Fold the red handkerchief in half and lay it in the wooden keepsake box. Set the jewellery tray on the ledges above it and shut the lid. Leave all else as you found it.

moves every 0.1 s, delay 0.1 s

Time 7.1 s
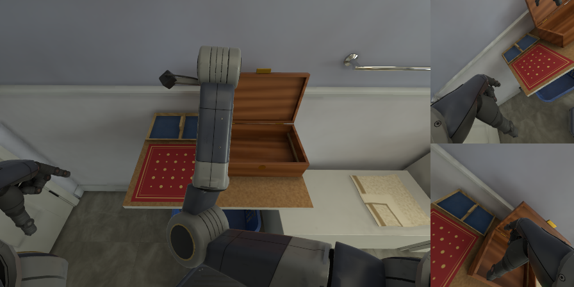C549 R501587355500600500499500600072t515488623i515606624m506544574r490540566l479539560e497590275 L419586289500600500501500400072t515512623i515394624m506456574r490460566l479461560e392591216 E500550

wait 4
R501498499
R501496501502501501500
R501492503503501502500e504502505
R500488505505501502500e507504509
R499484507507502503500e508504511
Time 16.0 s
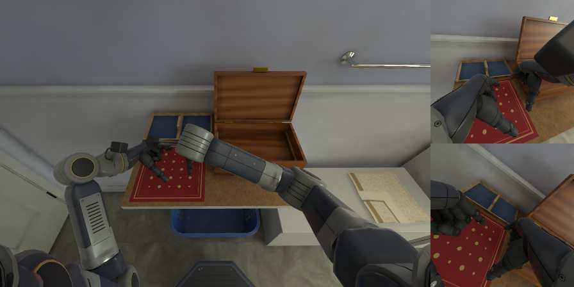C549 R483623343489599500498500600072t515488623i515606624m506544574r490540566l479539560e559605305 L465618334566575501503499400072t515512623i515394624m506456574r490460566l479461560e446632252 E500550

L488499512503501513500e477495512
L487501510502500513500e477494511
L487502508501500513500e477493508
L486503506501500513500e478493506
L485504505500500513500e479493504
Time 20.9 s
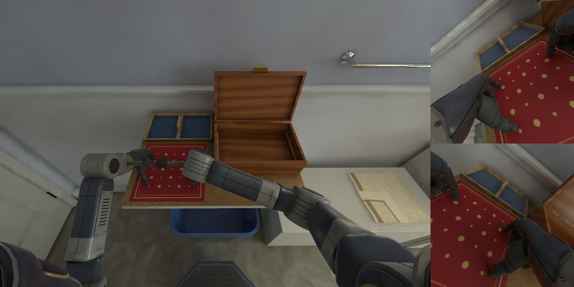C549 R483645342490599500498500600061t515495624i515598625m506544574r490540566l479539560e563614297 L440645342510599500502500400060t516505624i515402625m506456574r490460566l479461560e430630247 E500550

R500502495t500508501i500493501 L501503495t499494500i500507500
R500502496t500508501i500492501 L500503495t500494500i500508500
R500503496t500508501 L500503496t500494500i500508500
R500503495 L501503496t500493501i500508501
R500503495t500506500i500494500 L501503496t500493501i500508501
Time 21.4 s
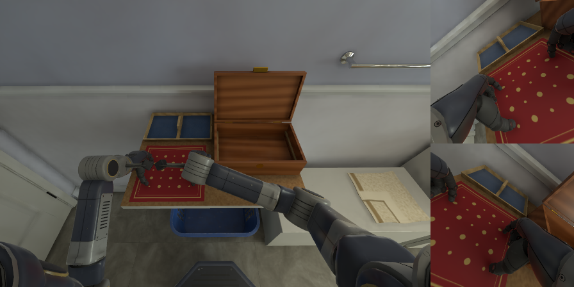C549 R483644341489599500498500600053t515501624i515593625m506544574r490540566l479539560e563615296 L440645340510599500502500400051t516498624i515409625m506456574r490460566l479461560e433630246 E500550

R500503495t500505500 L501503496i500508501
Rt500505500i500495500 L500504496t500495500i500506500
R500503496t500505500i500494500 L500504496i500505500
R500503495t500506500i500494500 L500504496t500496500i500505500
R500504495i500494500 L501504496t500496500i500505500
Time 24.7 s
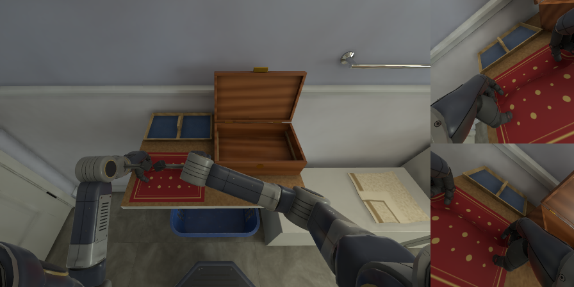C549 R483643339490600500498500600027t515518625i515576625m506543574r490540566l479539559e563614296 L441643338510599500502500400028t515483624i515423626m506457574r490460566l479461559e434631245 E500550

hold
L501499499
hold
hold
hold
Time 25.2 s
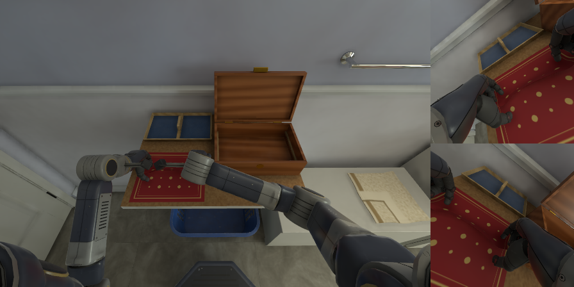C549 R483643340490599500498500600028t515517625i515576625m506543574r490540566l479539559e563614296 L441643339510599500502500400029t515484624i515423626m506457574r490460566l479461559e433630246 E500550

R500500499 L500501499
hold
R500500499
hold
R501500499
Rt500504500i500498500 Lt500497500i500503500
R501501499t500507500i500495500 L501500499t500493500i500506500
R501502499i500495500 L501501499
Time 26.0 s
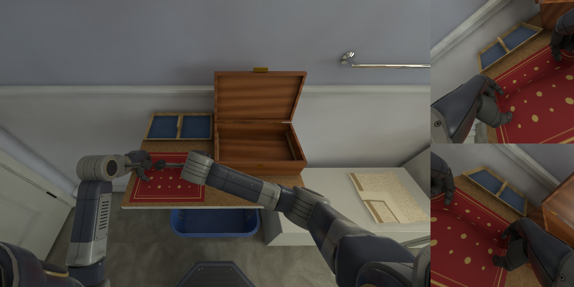C549 R483643340490599500498500600026t515519625i515575625m506543574r490540566l479539559e563614296 L441644339510599500502500400026t515482624i515425626m506457574r490460566l479461559e433630245 E500550

R501502499t500505500i500495500 L501502499t500495500i500506500
R501502500t500505500i500495500 Lt500496500i500506500
Ri500495500 L500500500t500496500i500506500
R500500501t500505500i500495500 L500500501t500496500i500507500
Rt500506500i500495500 Lt500495500i500507500
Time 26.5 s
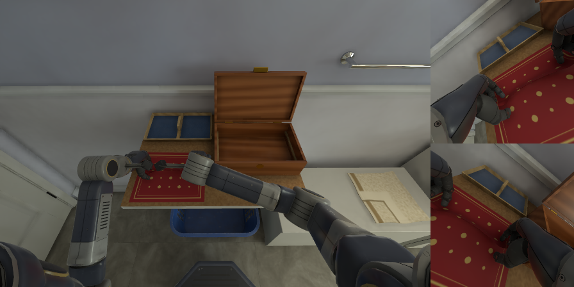C549 R483644340490599500498500600016t515525625i515568626m506543574r490540566l479539559e563614296 L440644340510599500502500400014t515474625i515433626m506457574r490460566l479461559e433631245 E500550

R501500501t500507500i500495500 L501500500t499495500i500508500
R501500501t500505499i500494500 L501500500t500495500i501509499
Rt500502499i500494500 L500500500t500495500i501510499
R500501501i501494500 L500500500t500495500i501509499
Ri501493500 Lt500495500i501507499
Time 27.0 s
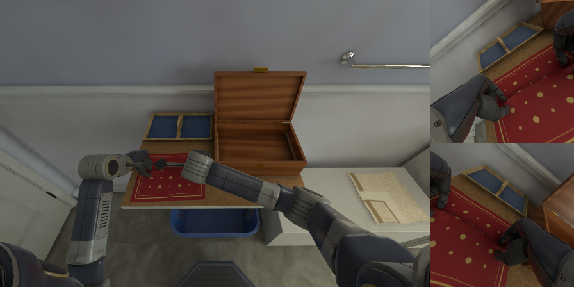C549 R483644341490599500498500600008t515529625i515560626m506543574r490540566l479539559e563614296 L441644340511599500502500400002t515467625i516443626m506457574r490460566l479461559e432630246 E500550

R500500499t500499500i501493500 L501500500t500495500i501507499
R500500499i501493499 Lt500495500i501505499
Ri501491498 L500500501t500493499e494499501
R500500500t500502500i500496499 L500500501t500492499i501504499
R500500501t501506499i501495498m500500499r500500499l500500499 L500500501t500493498i500503499
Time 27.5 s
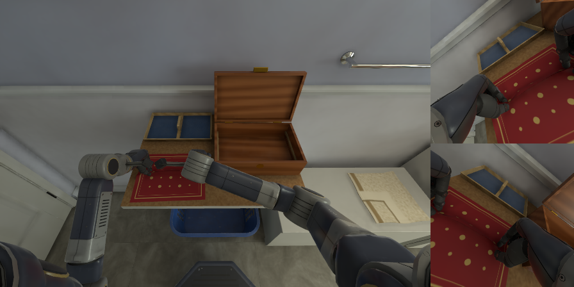C549 R483644342490599500498500600003t515529624i517550625m506543574r490540566l479539559e563614297 L441644341510599500502500400000t515463626i517449626m506457574r490460566l479461559e431630247 E500550

Rt501511498i501492497m500500497r500500497l501500497 L501500501t501489496i501508497m500500498r500500499l500500499
Lt501487495i502510496m500500497r500500497l501500497
R501500500m500500497r500500497l501501497 Lt501485496i502510496m500500497
Ri501494498m500500497r500500497l501501497 Lm500500497r500500497l501499497
Rt501508498m500500497r500500497 Lm500500497r500500497l501499497
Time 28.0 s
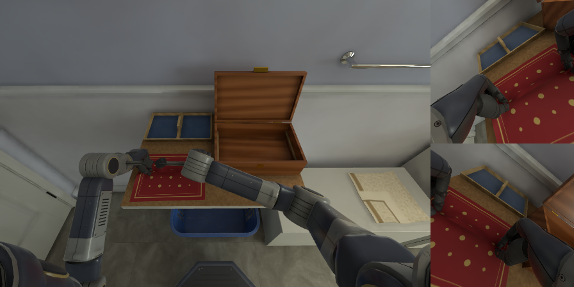C549 R483644342490599500498500600000t515533624i517547624m506544571r490540562l479540556e563614297 L441644341510599500502500400000t515464626i518451625m506456571r490460563l479461557e430629247 E500550

Rm500500497r500500497l500500498 Li501510496m500500497
Rt500511498i501492497m500500497r500500497l500500498 Lt501484495m500500497r500500497l500500498
Rm500500497l500500498 Lm500500497l500500498
Rm500500497r499501498l500501498 Lm500500497r500499497l500500498
Rt501511497m500500497 Lm500500497l500499498
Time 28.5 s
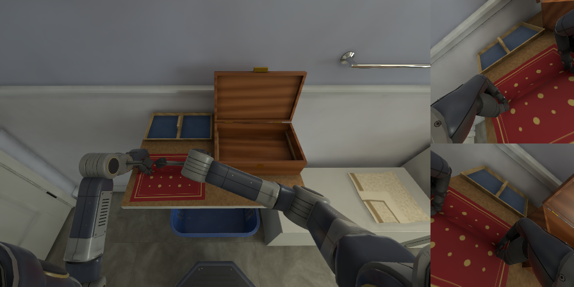C549 R483644342490599500498500600000t515533625i517547624m506544566r491540558l479540552e563614297 L441644341510599500502500400000t515463626i517451625m506456566r491460559l479460553e430629247 E500550

Rm500501498 Lm500499498r499499498
Rr500501499l500501499 Lm500499498r499499499
Rm500501499 Lm500499499l500499499
Rr500502499 Lr500498499
hold
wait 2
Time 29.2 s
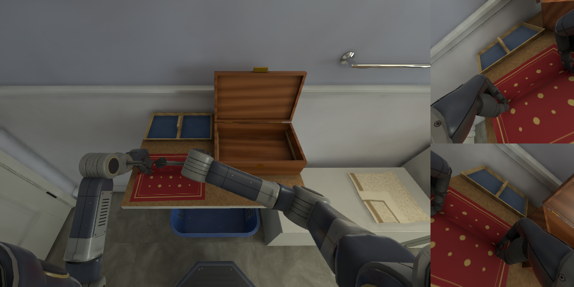C549 R483644342490599500498500600000t515533625i517547624m506545563r490542556l478542551e563614297 L441644341510599500502500400000t515463626i517451625m506455563r490457556l478458551e430629247 E500550

hold
hold
hold
hold
hold
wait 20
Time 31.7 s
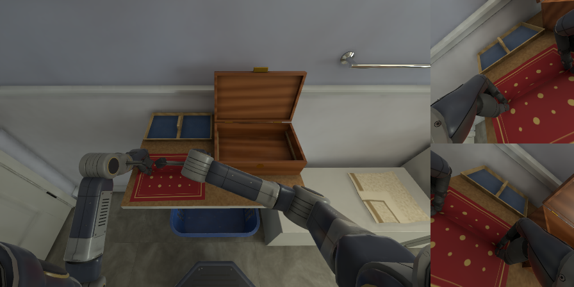C549 R483644342490599500498500600000t515533625i517547624m506545563r490543556l478542551e563614297 L441644341510599500502500400000t515463626i517451625m506455563r490457556l478458551e430629247 E500550

hold
hold
L500500500
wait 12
R501497500 L501497499
R501494500 L501494499
R500490499 L501490499
R500488498 L501488499
R501487499 L501487499
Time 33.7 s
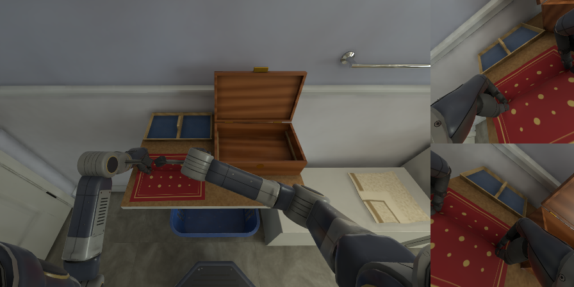C549 R483642342490599500498500600000t515533625i517547624m506545563r490543556l478542551e563613297 L441642341510599500502500400000t515463626i517451625m506455563r490457556l478458551e428629248 E500550

R501489499 L500489499
R501494499 L500494499
hold
L501499499
hold
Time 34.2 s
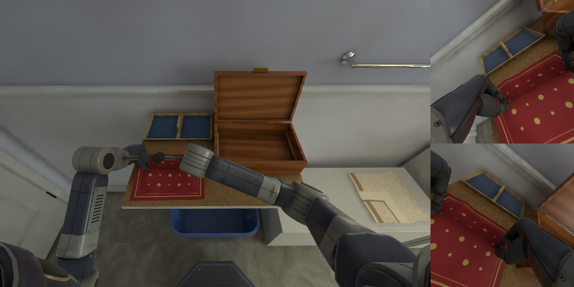C549 R483638342490599500498500600000t515533625i517547624m506545563r490543556l478542551e562612299 L441638341510599500502500400000t515463626i517451625m506455563r490457556l478458551e426628250 E500550

hold
hold
hold
hold
hold
hold
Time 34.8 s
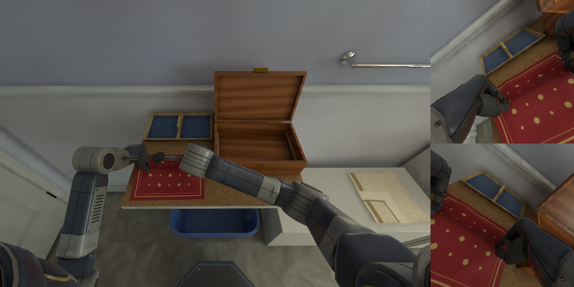C549 R483638342490599500498500600000t515533625i517547624m506545563r490543556l478542551e562612299 L441638341510599500502500400000t515463626i517451625m506455563r490457556l478458551e426628250 E500550

hold
hold
hold
hold
hold
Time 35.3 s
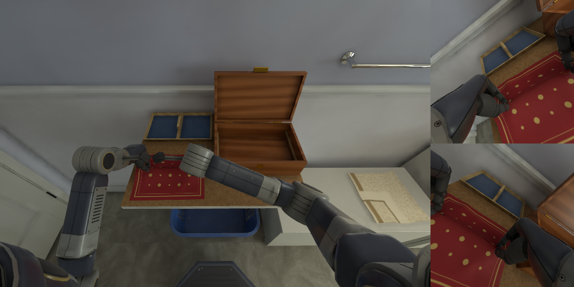C549 R483638342490599500498500600000t515533625i517547624m506545563r490543556l478542551e562612299 L441638341510599500502500400000t515463626i517451625m506455563r490457556l478458551e426628250 E500550

hold
hold
hold
hold
hold
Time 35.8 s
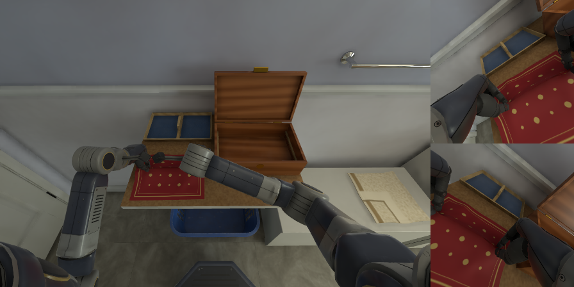C549 R483638342490599500498500600000t515533625i517547624m506545563r490543556l478542551e562612299 L441638341510599500502500400000t515463626i517451625m506455563r490457556l478458551e426628250 E500550

hold
hold
hold
hold
hold
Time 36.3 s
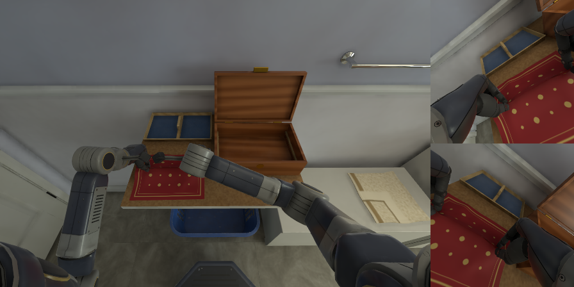C549 R483638342490599500498500600000t515533625i517547624m506545563r490543556l478542551e562612299 L441638341510599500502500400000t515463626i517451625m506455563r490457556l478458551e426628250 E500550

hold
hold
hold
hold
hold
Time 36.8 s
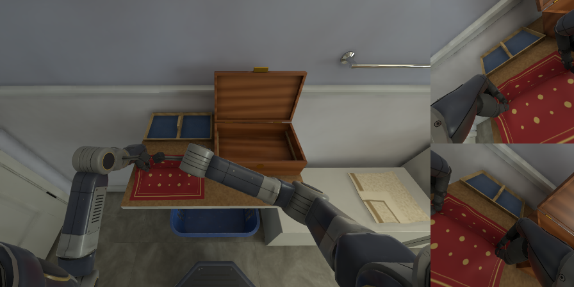C549 R483638342490599500498500600000t515533625i517547624m506545563r490543556l478542551e562612299 L441638341510599500502500400000t514463626i517451625m506455563r490457556l478458551e426628250 E500550

hold
hold
hold
hold
R500490499e499494506 L501490499
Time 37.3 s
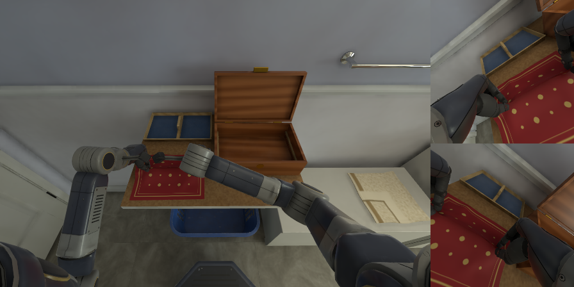C549 R483638342490599500498500600000t515533625i517547624m506545563r490543556l478542551e562612299 L441638341510599500502500400000t515463626i517451625m506455563r490457556l478458551e426628250 E500550

R500481499e498490510 L502481498
R500474498502500500500 L502474497502500500500
R500470496503500500500 L501470496504500500500
R500467495504500500500 L501467496504500500500
R501466496505500500500 L501467496504500500500e482489512
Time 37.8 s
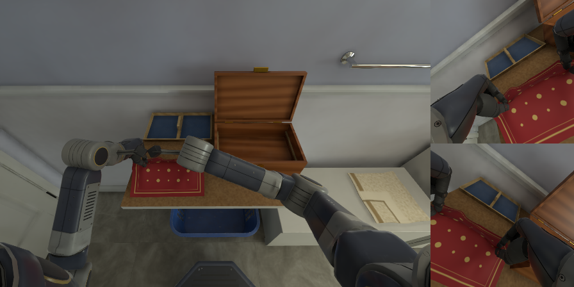C549 R483627341490599502498498600000t515533625i517547624m506545563r490543556l478542551e561608302 L441627341510599503502503400000t515463626i517451625m506455563r490457556l478458551e421625253 E500550

R501465496506500500500 L501465496506500500500e483489511
R501462497508500500500 L500462497508500500500e486490510
R501460498510500500500 L501460497510500500500e487489511
R501459498511500500500 L501459498510500500500
R500459498510500500500e494479514 L501459498510500500500
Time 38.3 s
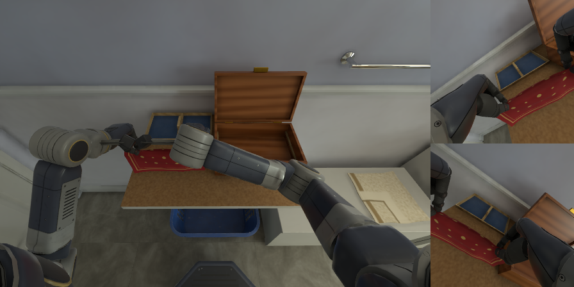C549 R483607341489598516498484599000t515533625i517547624m506545563r490543556l478542551e557600309 L441607340510598516502516401000t515464626i517451625m506455563r490457556l478458551e412619259 E500550

R500460499510500500500 L501460498510500500500
R501466499509500500500 L501466499509500500500
R501473498507500500500 L502473499508500500500
R501484498504500500500 L502484498
L501494499
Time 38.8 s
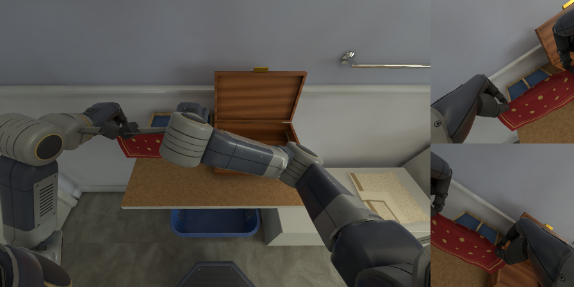C549 R483588341489594533498467594000t515533625i517547624m506545563r490543556l478542551e553590314 L441588340510594533502533406000t514464626i517451625m506455563r490457556l478458551e406612266 E500550

hold
hold
hold
hold
hold
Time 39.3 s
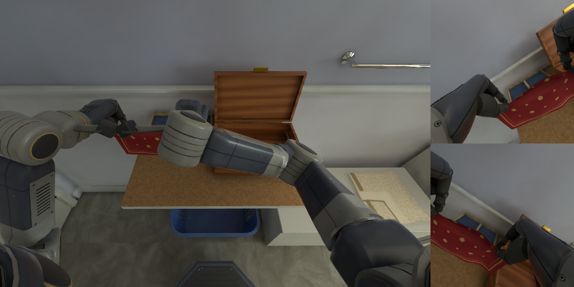C549 R483586341489594534498466594000t515533625i517547624m506545563r490543556l478542551e553590315 L441586340510594534502534406000t514464626i517451625m506455563r490457556l478458551e405612267 E500550

hold
hold
hold
hold
hold
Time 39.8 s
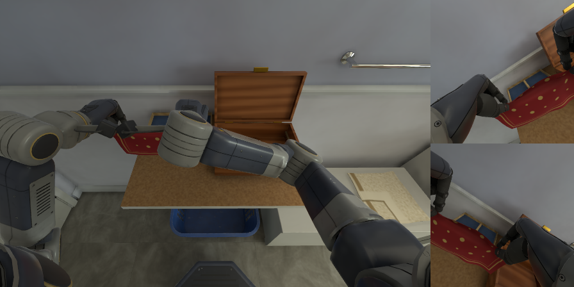C549 R483586341489594534498466594000t515533625i517547624m506545563r490543556l478542551e553590315 L441586340510594534502534406000t514464626i517451625m506455563r490457556l478458551e405612267 E500550

hold
hold
hold
hold
hold
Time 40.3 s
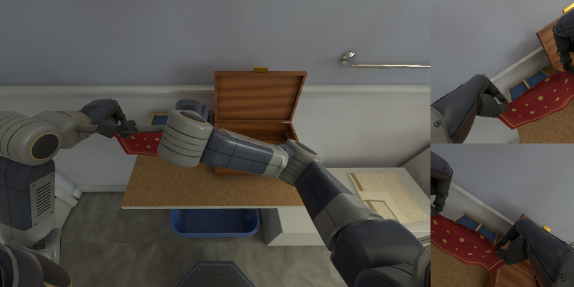C549 R483586341489594534498466594000t515533625i517547624m506545563r490543556l478542551e553590315 L441587340510594534502534406000t514464626i517451625m506455563r490457556l478458551e405612267 E500550

hold
hold
hold
hold
hold
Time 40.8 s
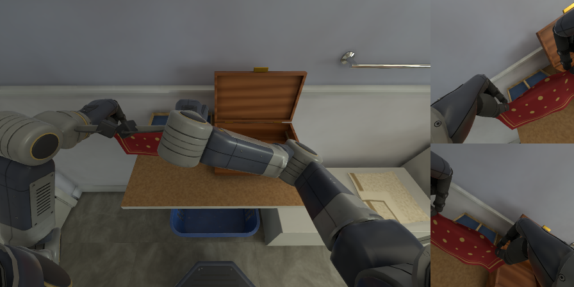C549 R483586341489594534498466594000t515534625i517547624m506545563r490543556l478542551e553590315 L441586340510594534502534406000t514464626i517451625m506455563r490457556l478458551e405612267 E500550

hold
hold
hold
hold
hold
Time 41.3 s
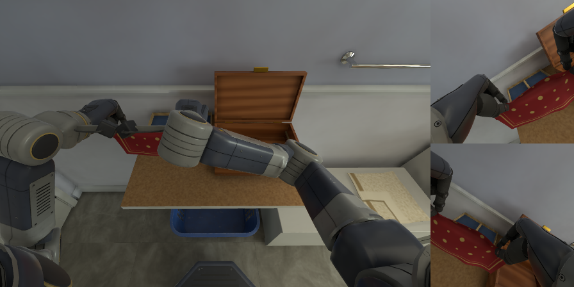C549 R483586341489594534498466594000t515533625i517547624m506545563r490543556l478542551e553590315 L441586340510594534502534406000t514464626i517451625m506455563r490457556l478458551e405612267 E500550

hold
hold
hold
hold
hold
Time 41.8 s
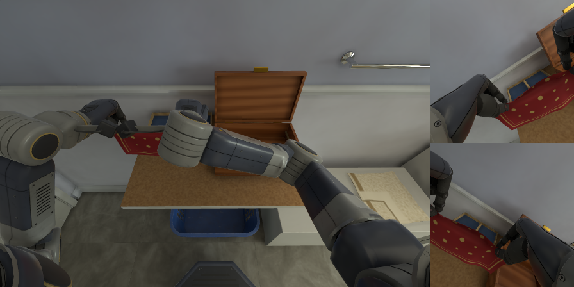C549 R483586341489594534498466594000t515533625i517547624m506545563r490543556l478542551e553590315 L441586340510594534502534406000t514464626i517451625m506455563r490457556l478458551e405612267 E500550

hold
hold
hold
hold
hold
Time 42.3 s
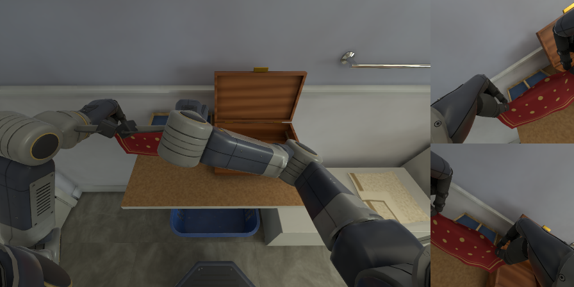C549 R483586341489594534498466594000t515533625i517547624m506545563r490543556l478542551e553590315 L441586340510594534502534406000t514464626i517451625m506455563r490457556l478458551e405612267 E500550

hold
hold
hold
hold
hold
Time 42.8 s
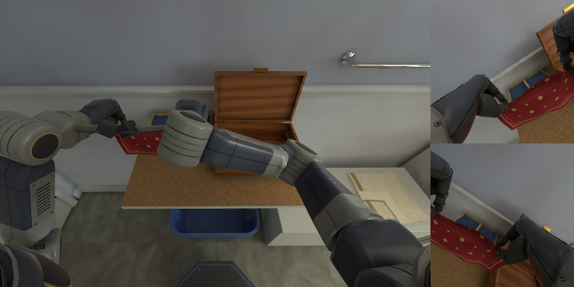C549 R483586341489594534498466594000t515534625i517547624m506545563r490543556l478542551e553590315 L441586340510594534502534406000t514464626i517451625m506455563r490457556l478458551e405612267 E500550

hold
hold
hold
hold
hold
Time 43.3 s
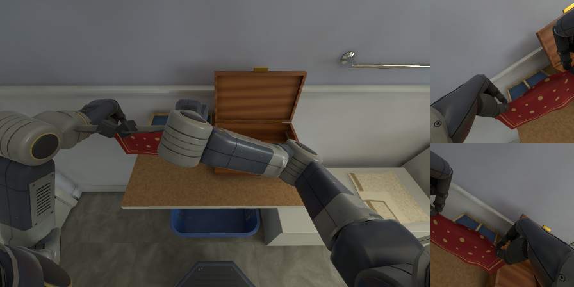C549 R483586341489594534498466594000t515534625i517547624m506545563r490543556l478542551e553590315 L441586340510594534502534406000t514464626i517451625m506455563r490457556l478458551e405612267 E500550

hold
hold
hold
hold
hold
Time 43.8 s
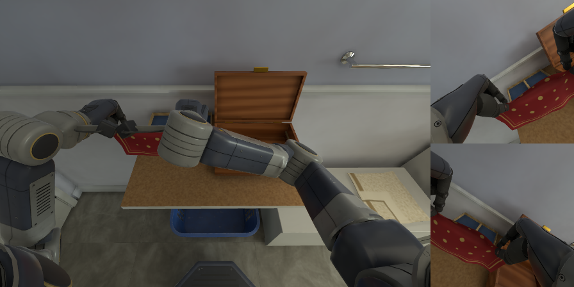C549 R483586341489594534498466594000t515534625i517547624m506545563r490543556l478542551e553590315 L441586340510594534502534406000t514464626i517451625m506455563r490457556l478458551e405612267 E500550

hold
hold
hold
hold
hold
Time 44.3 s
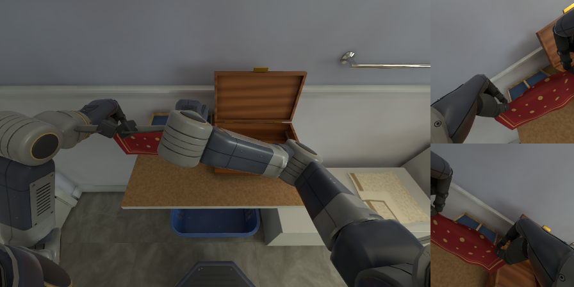C549 R483586341489594534498466594000t515534625i517547624m506545563r490543556l478542551e553590315 L441586340510594534502534406000t514464626i517451625m506455563r490457556l478458551e405612267 E500550

hold
hold
hold
hold
hold
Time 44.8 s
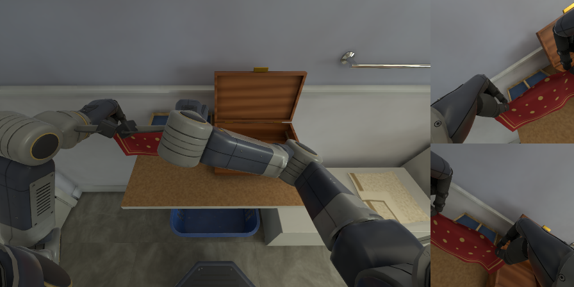C549 R483586341489594534498466594000t515534625i517547624m506545563r490543556l478542551e553590315 L441586340510594534502534406000t514464626i517451625m506455563r490457556l478458551e405612267 E500550

hold
R519499501501500500500 L518499501501500500500
R537499504e534508496 L536499503e504493522
R549500506e543510492 L549499504e507489532
R553500505e546512487 L554499505e513487538
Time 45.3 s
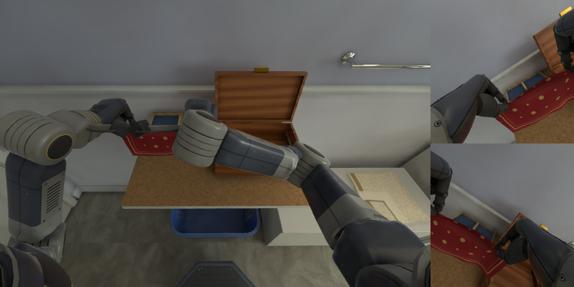C549 R491586342489593534498465594000t515533625i517547624m506545563r490543556l478542551e561591314 L449587342510593535502535406000t514464626i517451625m506455563r490457556l478458551e407610272 E500550

R554499505e547514481 L555499506501500500500e519487541
R554499505501500500500e546515477 L554499506e524486540
R553499505e544515472 L553499505501500500500e529485539
R553499505e540515468 L553499505501500500500e533485536
R554499506501500500500e536515464 L554500505e536485532
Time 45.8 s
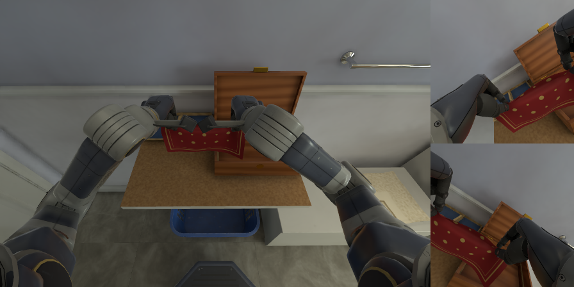C549 R519586346489593535498464593000t515533625i517547624m506545563r490543556l478542551e585599303 L477586346510593536502536407000t514464626i517451625m506455563r490457556l478458551e417603294 E500550

R553500506e532515462 L554500505501500500500e538486528
R553500505e526513461 L553499505e540486524
R553500505e521513462 L552500505e540487519
R551503504501500500500e514514461 L551504504501500499500e539490513
R546509501e507517462 L546509502e535495507
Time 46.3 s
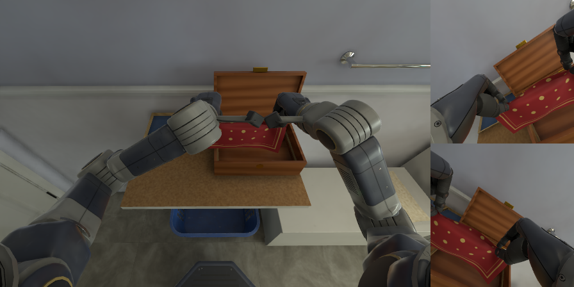C549 R549587350489593536498464593000t515533625i517547624m506545563r490543556l478542551e601607282 L506587350509593536502536407000t514464626i517451625m506455563r490457556l478458551e438594309 E500550

R532519496e497521464 L532519496e521505499
R516529491499501500500e487525465 L516529491499501500500e507514493
R505534489498501499500e478526467 L504534489498501500500e497519488
R500535489498500499500e473525468 L499535489e493520487
R498531493e472521473 L499532492499500499500e492517488
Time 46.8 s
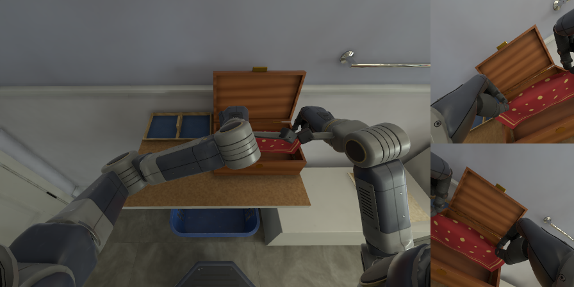C549 R564599349489593535498464593000t515533625i517547624m506545563r490543556l478542551e598619262 L522599348509593535502535406000t514464626i517451625m506455563r490457556l478458551e448598309 E500550

R499527497499500500500 L500527497
R500525503 L499524504
R499523510500500500500 L499522510
R498518517501500500500 L499518517501500500500
R499514521 L498515522
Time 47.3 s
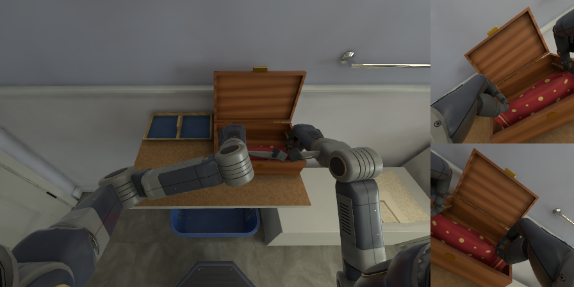C549 R564614349489593534498466594000t515533625i517547624m506545563r490543556l478542551e585627251 L522614349510593534502534406000t514464626i517451625m506455563r490457556l478458551e444605303 E500550

R500513523502500500500 L499513523502500500500
R500513524 L499513523e496498501
R500514523503500500500 L499514523502500500500e496498501
R499514522 L499514523503500500500e498499500
R498515521502500500500 L499515521e499501499
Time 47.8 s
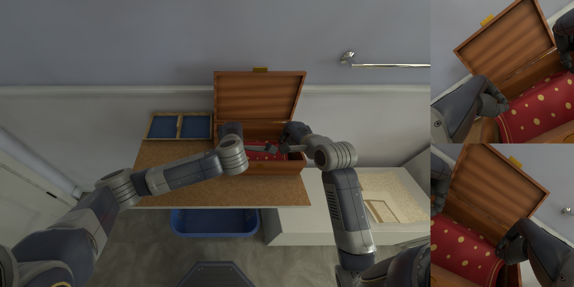C549 R564622362489592537498463593000t515533625i517547624m506545563r490543556l478542551e586626255 L522623362509593537502537407000t514464626i517451625m506455563r490457556l478458551e442605302 E500550

R499516520503500500500 L499516520502500499500e500501499
R500518518 L499518518502500499500e500502499
R499519515502501500500 L499518515502500500500e501502499
R499517512502501500500 L499517512502500500500e502502498
R499516509502500500500 L499516509e502502498
